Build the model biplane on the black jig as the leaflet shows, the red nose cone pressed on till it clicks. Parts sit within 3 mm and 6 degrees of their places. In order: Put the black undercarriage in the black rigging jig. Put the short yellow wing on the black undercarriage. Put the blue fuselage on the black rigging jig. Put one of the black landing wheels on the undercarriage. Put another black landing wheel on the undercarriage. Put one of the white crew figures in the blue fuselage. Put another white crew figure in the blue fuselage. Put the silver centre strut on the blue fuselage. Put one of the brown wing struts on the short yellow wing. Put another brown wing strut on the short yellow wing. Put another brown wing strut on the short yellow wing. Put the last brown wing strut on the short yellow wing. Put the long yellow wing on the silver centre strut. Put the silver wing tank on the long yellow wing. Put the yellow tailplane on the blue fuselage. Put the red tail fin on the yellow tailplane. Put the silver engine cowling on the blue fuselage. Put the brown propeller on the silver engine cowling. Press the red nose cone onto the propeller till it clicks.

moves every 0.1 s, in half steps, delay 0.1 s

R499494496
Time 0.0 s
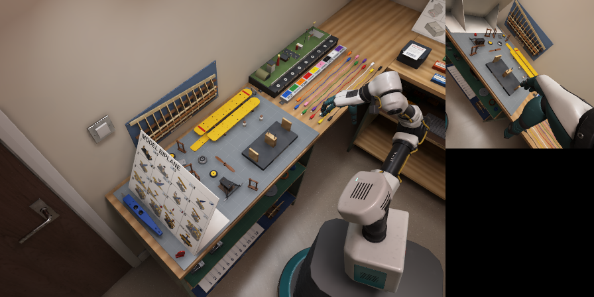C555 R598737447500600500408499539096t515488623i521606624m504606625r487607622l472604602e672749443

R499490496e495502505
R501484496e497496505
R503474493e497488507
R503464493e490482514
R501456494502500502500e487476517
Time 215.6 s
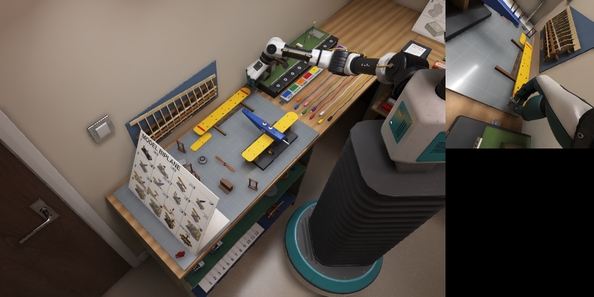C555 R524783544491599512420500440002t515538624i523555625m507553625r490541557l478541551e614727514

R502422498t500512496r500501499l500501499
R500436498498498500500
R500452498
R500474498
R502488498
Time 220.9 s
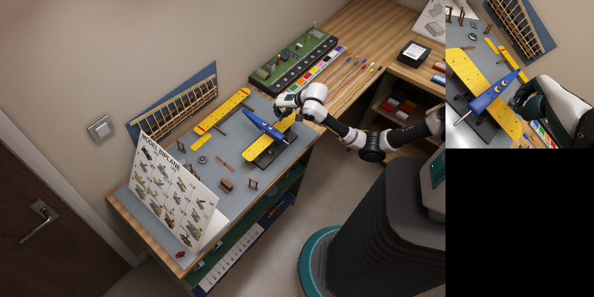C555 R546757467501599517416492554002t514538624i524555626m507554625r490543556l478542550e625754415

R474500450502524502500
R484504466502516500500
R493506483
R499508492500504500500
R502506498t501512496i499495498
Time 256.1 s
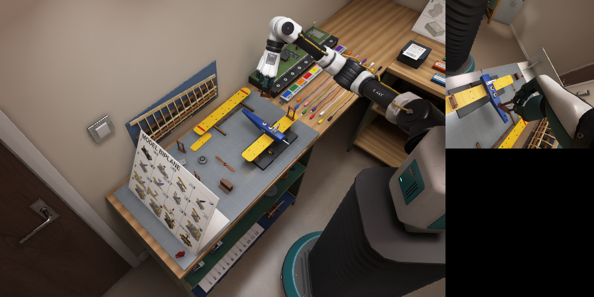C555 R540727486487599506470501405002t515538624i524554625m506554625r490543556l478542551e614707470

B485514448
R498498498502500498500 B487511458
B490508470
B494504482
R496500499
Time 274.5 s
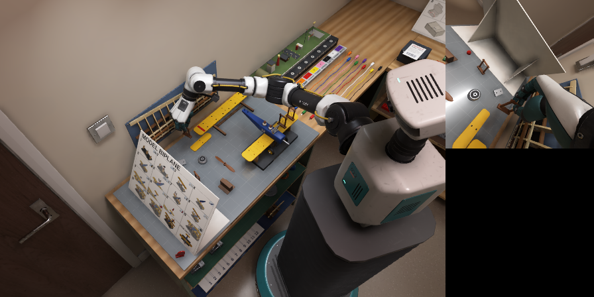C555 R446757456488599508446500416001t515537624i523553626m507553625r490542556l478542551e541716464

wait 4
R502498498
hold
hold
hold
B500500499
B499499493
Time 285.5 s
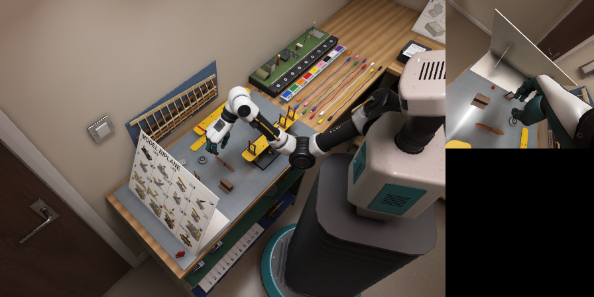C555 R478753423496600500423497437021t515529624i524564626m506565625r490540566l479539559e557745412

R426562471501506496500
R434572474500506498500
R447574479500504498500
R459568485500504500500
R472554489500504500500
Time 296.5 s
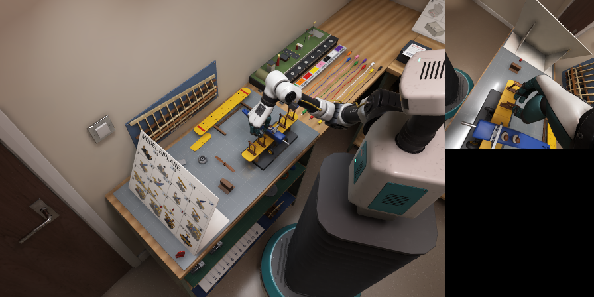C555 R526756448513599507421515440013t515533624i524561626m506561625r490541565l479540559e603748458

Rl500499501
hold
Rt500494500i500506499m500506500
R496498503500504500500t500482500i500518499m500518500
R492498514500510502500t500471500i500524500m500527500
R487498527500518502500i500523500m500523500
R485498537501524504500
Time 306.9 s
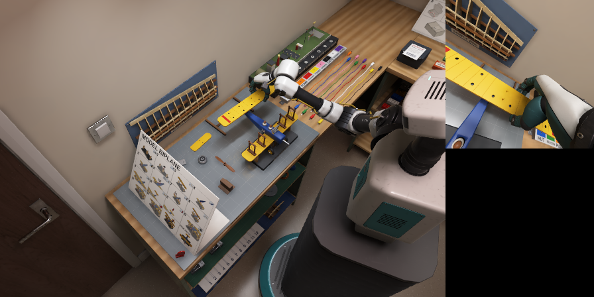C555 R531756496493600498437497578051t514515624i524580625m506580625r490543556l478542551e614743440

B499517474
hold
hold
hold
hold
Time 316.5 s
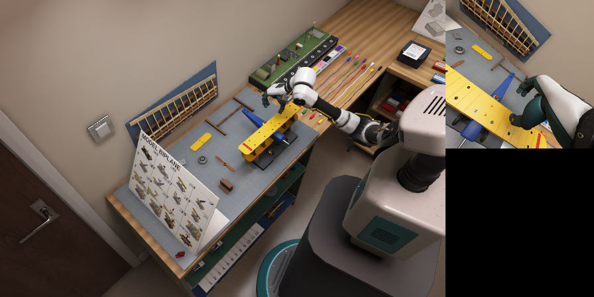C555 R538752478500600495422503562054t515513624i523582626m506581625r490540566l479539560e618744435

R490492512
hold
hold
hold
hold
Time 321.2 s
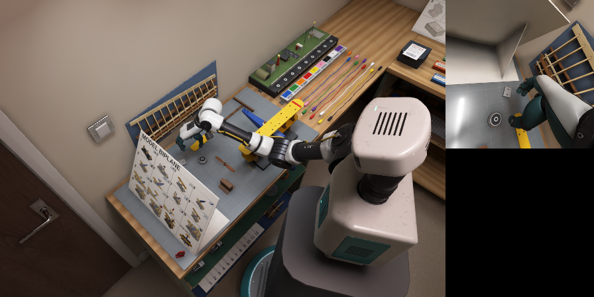C555 R448778443502600499401502485055t515512624i523582626m506582625r490540566l479539560e539745412

R443554480503470504500
R456550482503476504500
R471538487502484502500
R482530489500488502500
R491516494
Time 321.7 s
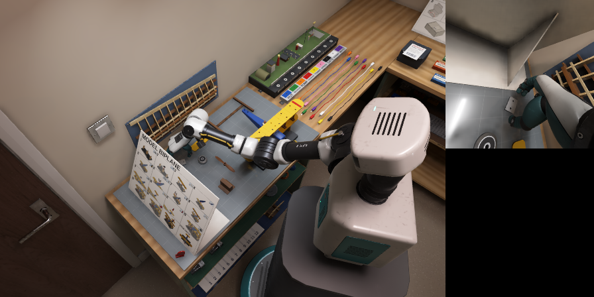C555 R438790439501600500406501466055t515512624i523582626m506582625r490540566l479539560e528737409

R497510496
hold
hold
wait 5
R504496497
hold
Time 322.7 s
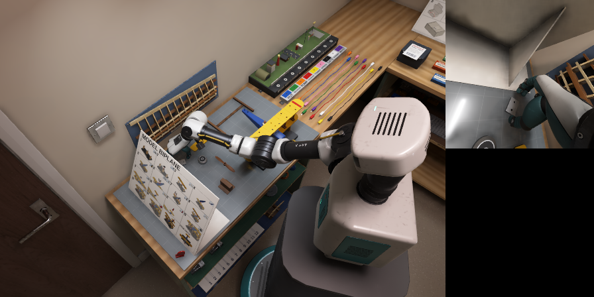C555 R437791439500600500406500466055t515512624i523582626m506582625r490540566l479539560e527737409

hold
hold
R502504498
R502512498
R504520497
R504522497502500500500
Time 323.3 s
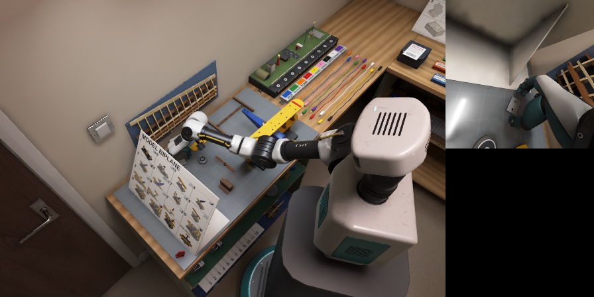C555 R437793439500600500406500466055t515512624i523582626m506582625r490540566l479539560e527737408

R504520497
R501514496
hold
R502500498
hold
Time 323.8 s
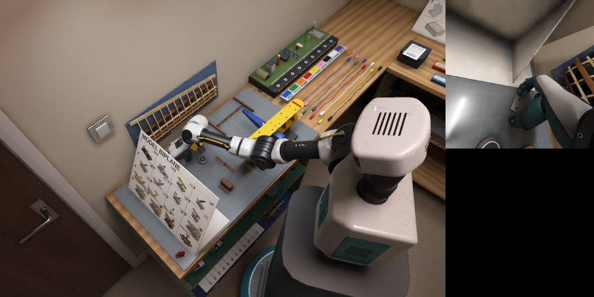C555 R437797439500600500406500466055t515512624i523581626m506582625r490540566l479539560e526736408

Ri501501500
hold
Rt500512500i500488500m500488500
hold
Rt500512500i500487500m500488500
Rt500501500i500497499m500499500
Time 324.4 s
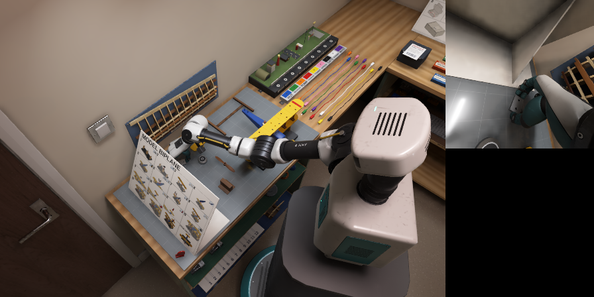C555 R437797439500600500406500466037t515521625i524573626m506572626r490540566l479539560e526736408

Rt500506499i499498499m500498499r500500498l500500498
Rt501511497i499496498m500496498r500500497l501500497
Rt501512497i499495499m500494498
R504500497t501512498i499492499m500492498r500500497l501501497
Rr500500497
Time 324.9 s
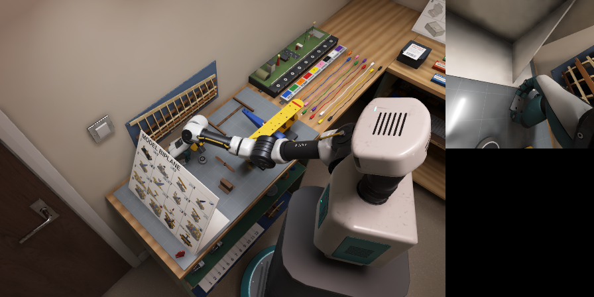C555 R437797439500600500406500466036t515522624i524573625m507573625r490540563l479539557e526736408

Rt500511498l500500498
Rr500500497l500500498
hold
R504496497t500512497r500501497l500501498
R504492499
R506480499
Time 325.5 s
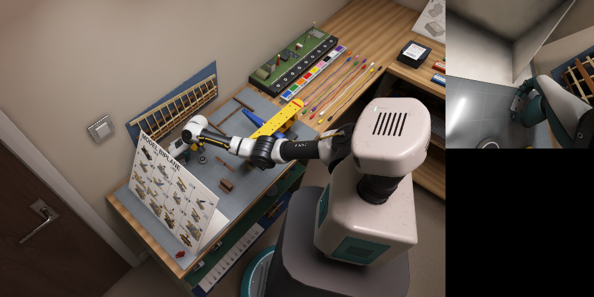C555 R437797439500600500406500466036t515521624i523572625m507572625r490541558l479541553e526736408

R506466501500502500500t501513498i500495499r500501498l500501498
R513448504500508500500
R520434511500514500500
R532420519500522502500r499501499
R540410527500528502500
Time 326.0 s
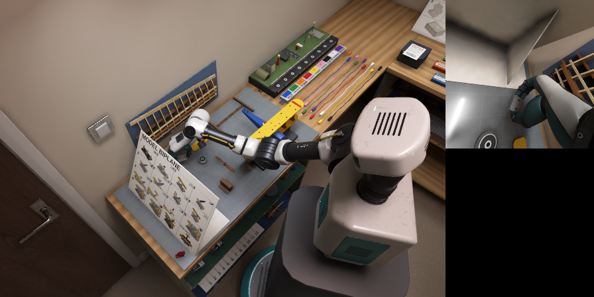C555 R441785442500600500403500474036t515521624i524572625m507572625r490542556l478542551e532741410

R549404532500536502500
R553400535500540500500
R556400537498540500500
R553404535498538500500
R546416530500534500500
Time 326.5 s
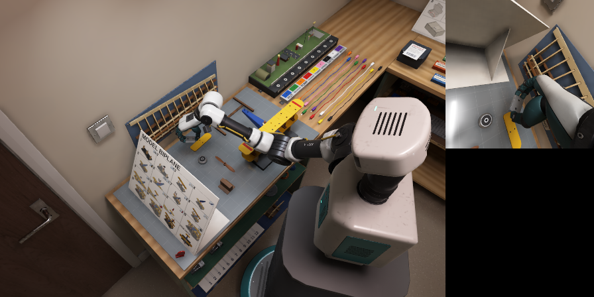C555 R453762451498600500400498506035t515521624i524572625m507572625r490542556l478542551e544744418

R539428525500530500500
R530446517500522500500
R521462512500516500500
R511480504
hold
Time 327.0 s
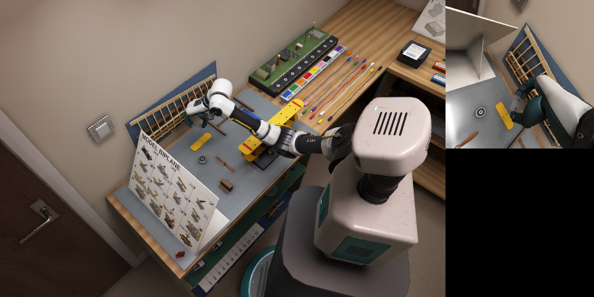C555 R460750456498600500403498524035t515521624i524572625m507572625r490542556l478542551e548743423

hold
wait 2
B500500499
B498503493
B495508480
B492515464
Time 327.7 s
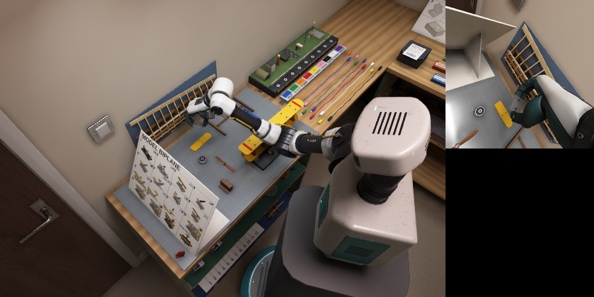C555 R463751457498600500403498526035t515521624i524572625m507572625r490542556l478542551e550743422

B489520450
B487524440
B485528431
B484531425
B484531424
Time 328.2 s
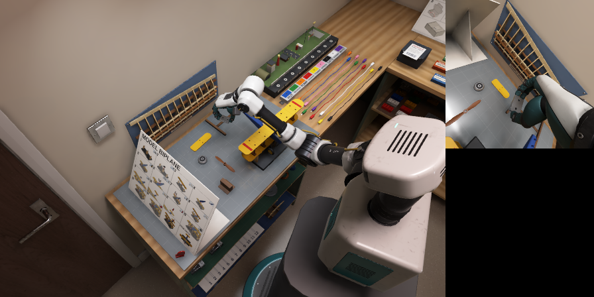C555 R497750463498600501411498546035t515521624i524572625m507572625r490542556l478542551e573743410

B485530426
B485529428
B486526436
B489521447
B491516460
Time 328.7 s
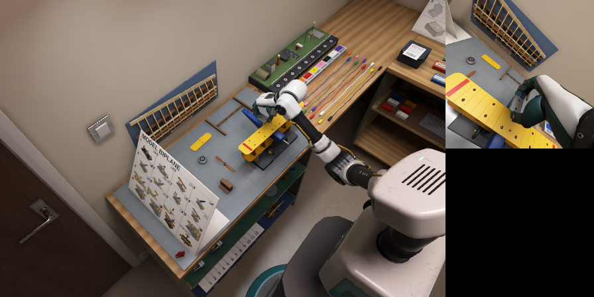C555 R533750461498600501425498566035t515521624i524572625m507572625r490542556l478542551e595743392

B494510474
B497505488
hold
hold
hold
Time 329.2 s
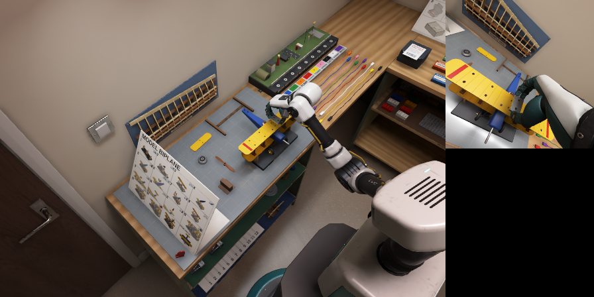C555 R540751461498600501428498570035t515521624i524572625m507572625r490542556l478542551e599743388

hold
hold
hold
hold
hold
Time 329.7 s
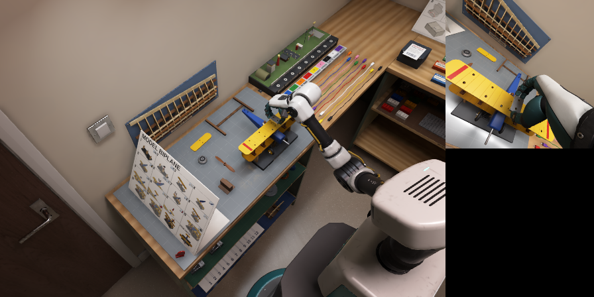C555 R540750460498600501428498570035t515521624i524572625m507572625r490542556l478542551e598743387

hold
hold
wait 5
R498500498
R496502499500500498500t502513497m499493498r500501500
R494506499
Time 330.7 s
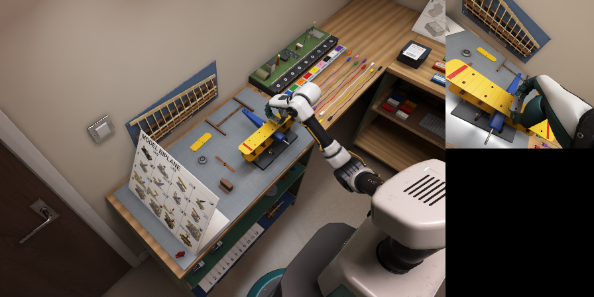C555 R540751461498600501428498570035t515521624i524572625m507572625r490542556l478542551e598743387

R494506499502502498500
R496510499502502498500
R496510499
R498508498500500498500
R500506498
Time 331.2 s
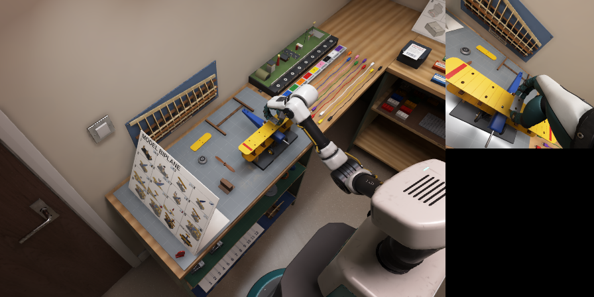C555 R539754461500600501429499570035t516522624i524572625m506572625r490543556l478542551e596744386

hold
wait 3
Rt500513497
hold
hold
R499498496502498500500
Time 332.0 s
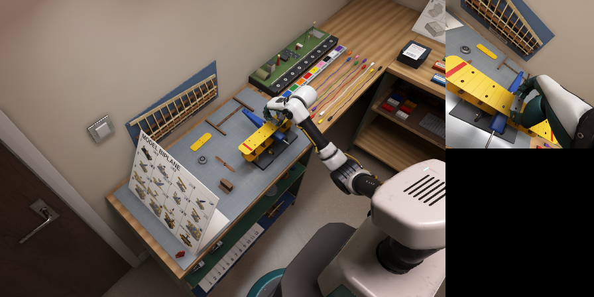C555 R539755461501600501429500570035t516522624i524572625m506572625r490543556l478542551e596744386

R497500496502496498500
R497504496
R499508496
R499510496
R500508498
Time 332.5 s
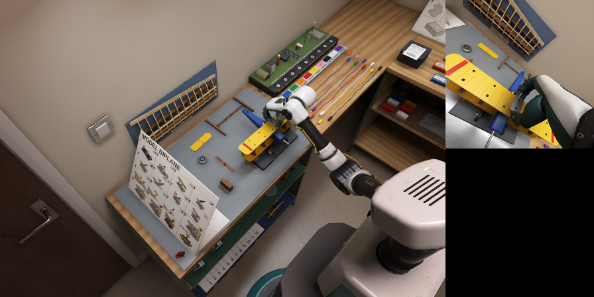C555 R538756461502600502428500569035t516522624i524572625m506572625r490543556l478542551e595744385

R500506498t499513498
R501506496
hold
hold
hold
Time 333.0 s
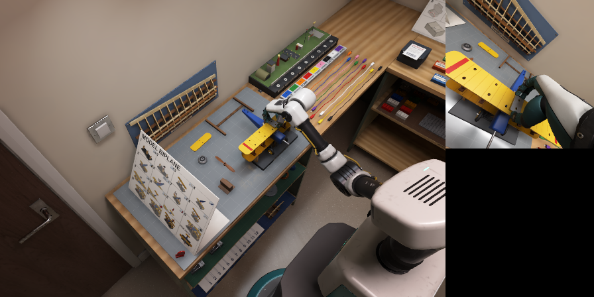C555 R538758461501600502428500569035t514521624i524572625m506572625r490543556l478542551e596745385

hold
Rt501509498i500497499m500495498
Rt500503500i500499500m500498500
R500498498t500499500i500501500m500501500
Rt500497500i500504500m500503500
Rt500496500i500505500m500505500
hold
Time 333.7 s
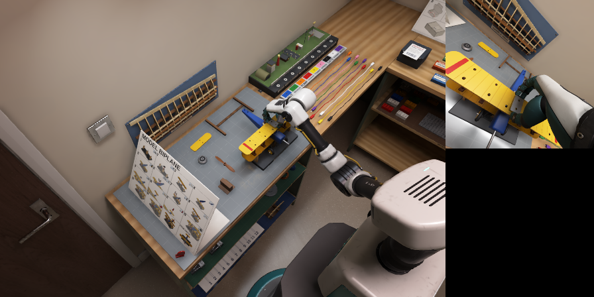C555 R538758461502600502428500569040t514519625i524574625m506574625r490543556l478542551e596745385

Ri500503500
Ri500502501m499500500
Ri500502501m500499500
R499488496
R499480496i500502500
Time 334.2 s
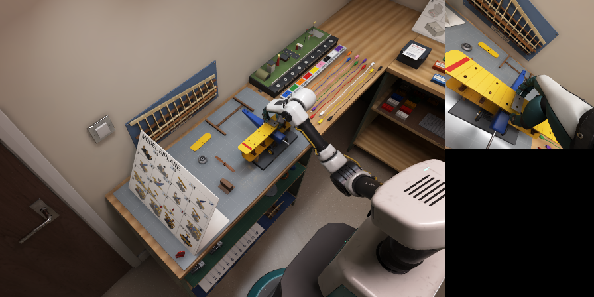C555 R538758461502600502428500569046t514516625i524577626m506577625r490543556l478542551e596745385

R500470498i500500499r500499502l500499501
R500470498m500501500r500498504l501497503
Ri500499500r500499503l501498505
Rt501500500i500499500r500499506l500499503
Rl500500502
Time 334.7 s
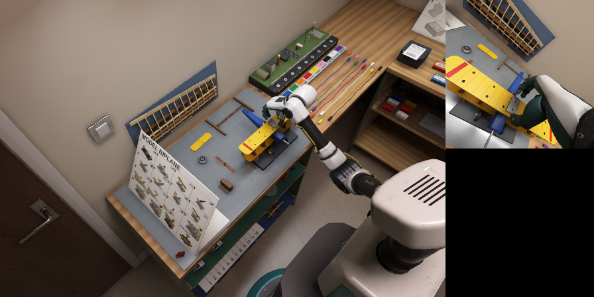C555 R538754461502600502428500569046t514516625i524578625m506577625r490541560l479539555e595743386

Rr500499505l500500502
Rr500500502
Rt500499500i499502501m500499500l501500502
Rt500493501i498510502m499489495
Rt500482501i495519501m499471476l501500502
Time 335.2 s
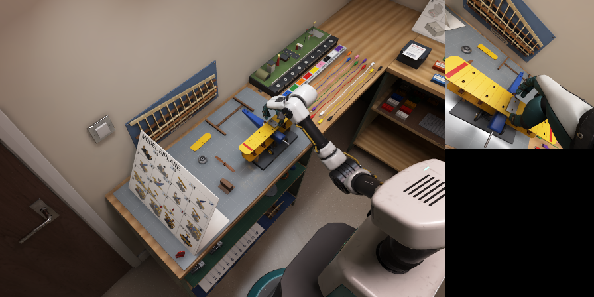C555 R538754461502600502428500569047t515516625i524578626m506577625r490541565l479539557e595743386

Rt500476499i493523498m500471461r500500501l500500502
Rt500479497i494519496m501480458
Ri496510497m501493473
Rm501497491
Ri499501500m500499495
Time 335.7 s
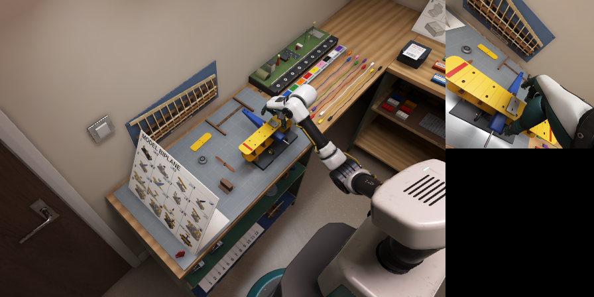C555 R538754461502600502428500569070t515489623i516605624m506544577r490541566l478539559e595743386

hold
Rt500515501i499483500
Rt500517499i500488502
Rt500516496i500488500
Rt500511490i500489489
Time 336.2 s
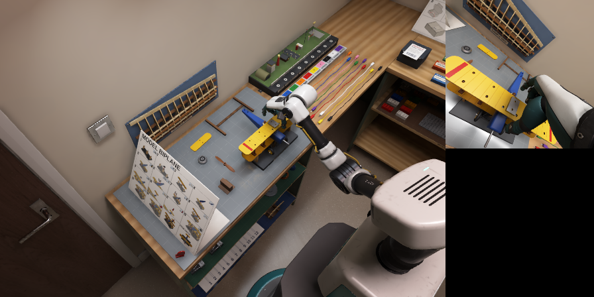C555 R538754461502600502428500569051t515503623i515593625m506543574r490541566l478539559e595743386

Rt501511485i500487485
Rt500505491i501490484
Rt501505492i501498493
Rt500501498i500501500
Rt500505498i500498501m500500499r500500499l501500499
